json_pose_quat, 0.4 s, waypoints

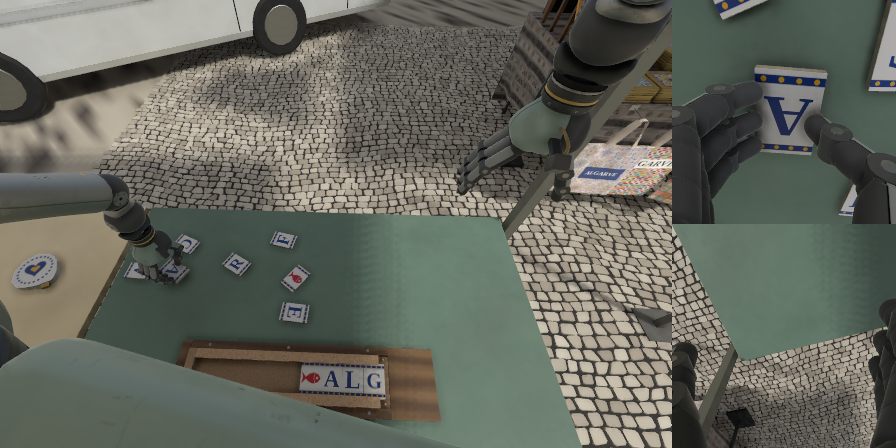R 532 -173 453, 0 0 -100, 0 100 0, 126, tips 0 -75 145, 23 74 147, 0 74 147, -23 74 147. L 415 575 49, -2 0 -100, 97 -26 -2, 30, tips 0 24 145, 23 -24 146, 0 -24 147, -23 -24 147. Base. Head 14 53. Camera 128 21 809, 58 14 -80, 24 -97 0
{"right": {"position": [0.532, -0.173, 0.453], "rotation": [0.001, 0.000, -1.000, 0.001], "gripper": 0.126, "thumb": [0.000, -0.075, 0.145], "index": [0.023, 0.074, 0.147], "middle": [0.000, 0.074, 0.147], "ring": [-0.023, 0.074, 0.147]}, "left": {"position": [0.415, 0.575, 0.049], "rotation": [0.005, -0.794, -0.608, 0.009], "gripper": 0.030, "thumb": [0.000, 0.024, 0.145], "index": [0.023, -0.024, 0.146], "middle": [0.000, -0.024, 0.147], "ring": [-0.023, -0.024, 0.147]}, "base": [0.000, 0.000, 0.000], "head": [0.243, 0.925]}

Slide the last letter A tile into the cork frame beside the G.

{"right": {"position": [0.532, -0.174, 0.453], "rotation": [0.001, 0.000, -1.000, 0.000]}, "left": {"position": [0.391, 0.445, 0.063], "rotation": [0.007, -0.654, -0.757, 0.006], "gripper": 0.015, "thumb": [0.000, 0.008, 0.139], "index": [0.023, -0.016, 0.144], "middle": [0.000, -0.015, 0.144], "ring": [-0.023, -0.015, 0.144]}, "head": [0.241, 0.925]}
